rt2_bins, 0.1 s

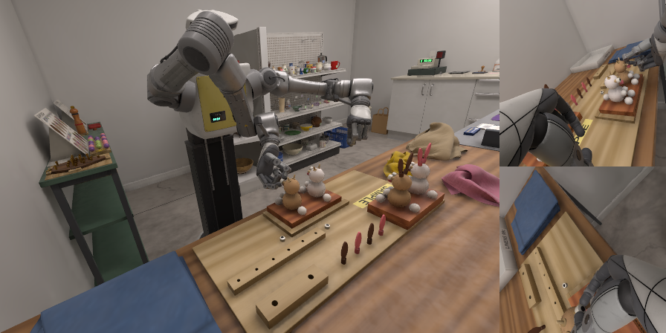R 548 -58 120, 96 -3 -27, -24 -60 -77, 2, tips 17 37 122, 19 64 124, 7 47 75, -11 44 67. L 532 275 145, 1 -26 -97, -71 68 -18, 9, tips 17 -33 122, 18 -69 124, 7 -47 80, -11 -43 71. Base. Camera 1024 -452 441, -79 47 -39, 55 83 -9

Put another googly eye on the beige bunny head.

0 128 128 128 128 128 128 252 128 128 128 128 129 129 128 128 128 128 128 128 128 128 128 128 128 128 234 128 128 128 128 128 128 128 128 128 128 128 128 128 128 128
